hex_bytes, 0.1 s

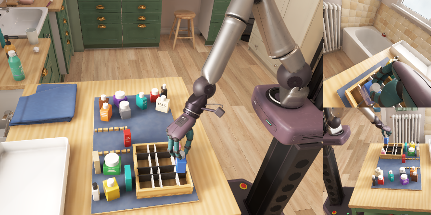R 110 703 630, 12 98 -17, -82 0 -57, 16, tips 15 30 124, 24 60 125, 6 62 126, -10 43 56, -22 41 51. Base. Camera 872, 4 63 78, 100 -6 0

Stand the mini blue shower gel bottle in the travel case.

8178038418048017F7FCE800800800800800800800800800800800800800800800800800800
